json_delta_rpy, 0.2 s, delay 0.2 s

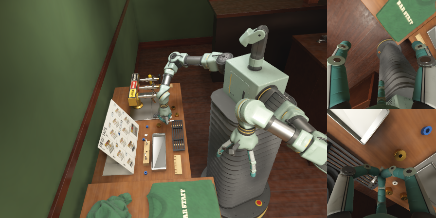R 410 -340 64, 0 0 -100, -11 -99 0, 4, tips 0 -14 132, 5 4 131, -9 6 131. L 334 359 450, 0 0 -100, 84 -54 0, 142, tips 0 82 147, 71 -41 147, -71 -41 147. Base. Camera 758 808 1204, -22 -73 -65, -93 35 -8

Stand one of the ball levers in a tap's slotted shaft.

{"right": {"position": {"x": -5.5, "y": -3.3, "z": 3.8}, "rotation": {"roll": 0.0, "pitch": 0.0, "yaw": -8.1}, "grip": 0.00}}
